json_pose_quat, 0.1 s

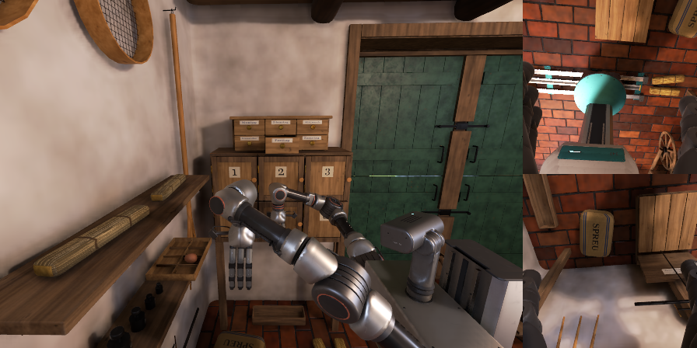R 435 -509 41, 0 0 -100, 0 100 0, 126, tips 0 -76 145, 23 102 129, 0 74 147, -23 102 129. L 568 -36 191, 0 0 -100, 0 -100 0, 126, tips 0 76 145, 23 -74 147, 0 -74 147, -23 -74 147. Base. Camera 498 593 633, 2 -97 -23, -100 -2 -1
{"right": {"position": [0.435, -0.509, 0.041], "rotation": [0.000, 0.000, 1.000, 0.000], "gripper": 0.126, "thumb": [0.000, -0.076, 0.145], "index": [0.023, 0.102, 0.129], "middle": [0.000, 0.074, 0.147], "ring": [-0.023, 0.102, 0.129]}, "left": {"position": [0.568, -0.036, 0.191], "rotation": [0.001, 1.000, 0.000, 0.001], "gripper": 0.126, "thumb": [0.000, 0.076, 0.145], "index": [0.023, -0.074, 0.147], "middle": [0.000, -0.074, 0.147], "ring": [-0.023, -0.074, 0.147]}, "base": [0.000, 0.000, 0.000]}

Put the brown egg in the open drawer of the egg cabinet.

{"right": {"position": [0.446, -0.504, 0.042], "rotation": [0.009, 0.000, 1.000, 0.001], "thumb": [0.000, -0.074, 0.145], "middle": [0.000, 0.073, 0.147]}}
